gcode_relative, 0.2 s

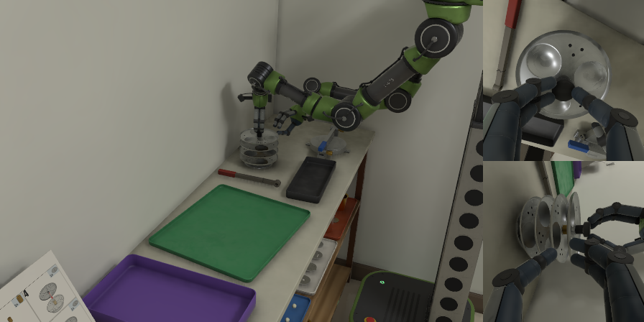R 632 -3 115, 37 89 -26, 10 24 97, 16, tips 0 -17 146, 12 16 146, -12 16 147. L 678 100 156, 0 1 -100, 33 -95 -1, 20, tips 0 19 145, 12 -18 147, -12 -18 147. Base. Camera -5 1887 964, 35 -82 -45, -92 -40 2

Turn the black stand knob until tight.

T1 G91 G1 X0.0 Y0.0 Z0.0 A0.0 B0.0 C0.0 S16.3
T2 G91 G1 X-0.7 Y0.2 Z1.2 A-0.4 B-0.1 C-22.7 S19.2
